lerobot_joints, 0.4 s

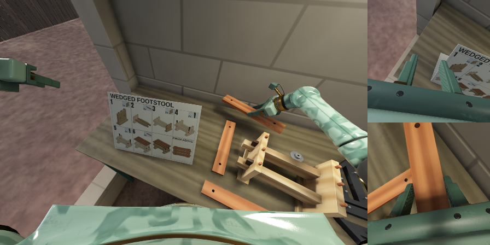R joints 44 50 -39 73 104 -72 -24, 573 -355 131, 40 44 -80, 74 -68 0, 55. L joints 94 93 -76 120 102 -81 52, 447 446 377, 62 0 -79, -1 -100 -1, 40. Torso joints 408. Base. Camera 117 -2 617, 61 2 -79, 2 -100 0
{"right_j1.pos": 44.4, "right_j2.pos": 50.0, "right_j3.pos": -39.5, "right_j4.pos": 73.5, "right_j5.pos": 103.8, "right_j6.pos": -71.5, "right_j7.pos": -24.3, "right_grip.pos": 50, "left_j1.pos": 94.2, "left_j2.pos": 93.1, "left_j3.pos": -76.0, "left_j4.pos": 120.1, "left_j5.pos": 102.4, "left_j6.pos": -81.0, "left_j7.pos": 52.1, "left_grip.pos": 37, "t1.pos": 407.8, "forward.pos": 0.0, "left.pos": 0.0, "turn_left.pos": 0.0}

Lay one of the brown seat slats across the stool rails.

{"right_j1.pos": 44.2, "right_j2.pos": 50.2, "right_j3.pos": -39.2, "right_j4.pos": 73.1, "right_j5.pos": 104.4, "right_j6.pos": -71.5, "right_j7.pos": -25.1, "right_grip.pos": 41, "left_j1.pos": 94.4, "left_j2.pos": 92.9, "left_j3.pos": -75.7, "left_j4.pos": 121.0, "left_j5.pos": 102.4, "left_j6.pos": -81.8, "left_j7.pos": 53.3, "left_grip.pos": 37, "t1.pos": 407.8, "forward.pos": -8.1, "left.pos": -19.2, "turn_left.pos": -3.6}
